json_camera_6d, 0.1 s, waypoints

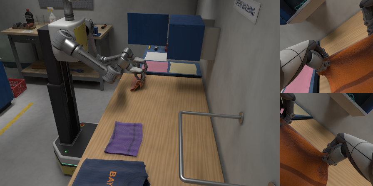R 12 -111 1882, 24 84 48, 97 -18 -18, 4, tips 16 37 135, 26 55 136, 6 59 137, -11 52 132. L 33 -207 2045, 25 85 47, -96 16 22, 0, tips 18 -46 131, 25 -63 136, 5 -62 136, -11 -56 131. Base. Camera 1749, 1 -86 -51
{"right": {"position": [0.012, -0.111, 1.882], "rotation": [0.070, -0.506, 0.860, 0.967, -0.177, -0.183], "gripper": 0.004, "thumb": [0.016, 0.037, 0.135], "index": [0.026, 0.055, 0.136], "middle": [0.006, 0.059, 0.137], "ring": [-0.011, 0.052, 0.132]}, "left": {"position": [0.033, -0.207, 2.045], "rotation": [-0.108, 0.503, -0.858, -0.963, 0.160, 0.215], "gripper": 0.000, "thumb": [0.018, -0.046, 0.131], "index": [0.025, -0.063, 0.136], "middle": [0.005, -0.062, 0.136], "ring": [-0.011, -0.056, 0.131]}, "base": [0.000, 0.000, 0.000]}

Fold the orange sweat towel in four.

{"right": {"position": [0.051, -0.065, 1.905], "rotation": [0.066, -0.506, 0.860, 0.998, 0.015, -0.068], "gripper": 0.000, "thumb": [0.021, 0.074, 0.118], "index": [0.019, 0.033, 0.126], "middle": [0.006, 0.046, 0.130], "ring": [-0.011, 0.051, 0.131]}, "left": {"position": [0.072, -0.161, 2.067], "rotation": [-0.101, 0.501, -0.860, -0.995, -0.033, 0.098], "gripper": 0.000, "thumb": [0.020, -0.070, 0.120], "index": [0.022, -0.042, 0.127], "middle": [0.005, -0.050, 0.130], "ring": [-0.011, -0.057, 0.131]}, "base": [0.001, 0.000, 0.000]}
